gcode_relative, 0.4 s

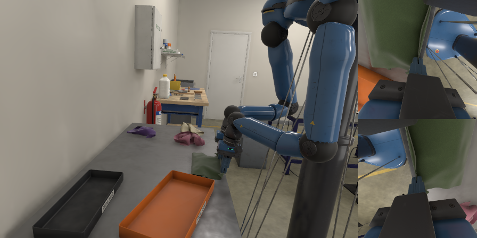R 270 -155 29, 14 0 -99, 99 -2 14, 2. L 275 -16 27, 14 0 -99, -99 2 -14, 2. Base. Camera 442 892 469, 4 -97 -24, -100 -6 5

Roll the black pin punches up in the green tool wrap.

T1 G91 G1 X-2.5 Y-0.2 Z-0.8 A0.0 B0.7 C0.0 S0.0
T2 G91 G1 X-2.1 Y-0.4 Z0.4 A0.0 B0.0 C0.0 S0.0
